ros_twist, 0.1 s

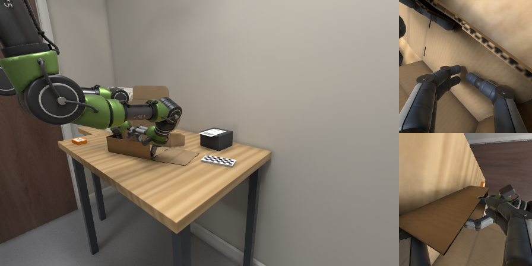R 496 -151 57, 1 91 -42, -17 42 89, 73, tips 0 -46 145, 12 44 147, -12 45 146. L 555 -85 19, 24 -44 -86, -41 76 -50, 8, tips 0 9 142, 12 -16 147, -12 -16 147. Base. Camera -103 -700 325, 88 39 -28, 40 -92 0

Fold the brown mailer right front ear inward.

right_twist: {linear: {x: 0.037, y: -0.046, z: 0.012}, angular: {x: 0.00, y: 0.00, z: 0.00}}
right_gripper: {position: 0.073}
right_thumb: {thumb_x: 0.000, thumb_y: 0.000, thumb_z: 0.000}
right_index: {index_x: 0.000, index_y: 0.000, index_z: 0.000}
right_middle: {middle_x: 0.000, middle_y: 0.000, middle_z: 0.000}
left_twist: {linear: {x: 0.000, y: 0.000, z: 0.000}, angular: {x: 0.00, y: 0.00, z: 0.00}}
left_gripper: {position: 0.048}
left_thumb: {thumb_x: 0.000, thumb_y: 0.000, thumb_z: 0.000}
left_index: {index_x: 0.000, index_y: 0.000, index_z: 0.000}
left_middle: {middle_x: 0.000, middle_y: 0.000, middle_z: 0.000}
cmd_vel: {linear: {x: 0.000, y: 0.000}, angular: {z: 0.00}}
